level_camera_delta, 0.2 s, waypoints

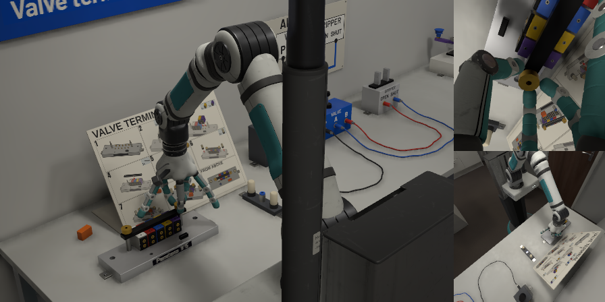R -152 843 1386, -1 100 0, -22 0 97, 28, tips 0 -23 146, 100 -32 140, 12 18 147, -12 18 146, -91 -29 145. Base. Camera 935, -2 45 89, 100 3 0

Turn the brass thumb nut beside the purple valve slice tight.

R500500501500452500502t500500500i506498495m502501500r500501500l490496494 B500500500
